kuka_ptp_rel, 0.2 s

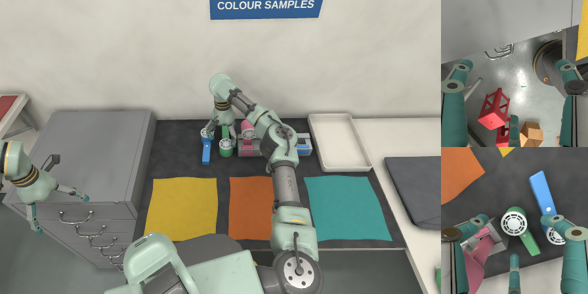R joints 89 23 -78 51 131 -131 60, 628 -235 96, -10 -3 -99, 96 27 -10, 97, tips 0 -57 147, 49 29 147, -49 28 146. L joints 98 62 -78 109 -130 135 -91, 438 344 174, 0 0 -100, 0 -100 0, 142, tips 0 82 147, 71 -41 147, -71 -41 147. Torso joints 250. Base. Camera -44 -46 892, 61 -15 -78, -26 -96 -2

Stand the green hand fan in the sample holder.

R: PTP_REL {A1 -0.74, A2 0.14, A3 0.19, A4 0.35, A5 -0.92, A6 0.78, A7 -0.38}
R: GRIP(79.9)
R: SET_thumb({thumb_x 0.0, thumb_y 11.2, thumb_z 0.0})
R: SET_index({index_x -8.2, index_y -5.0, index_z 0.3})
R: SET_middle({middle_x 9.3, middle_y -4.7, middle_z 0.3})
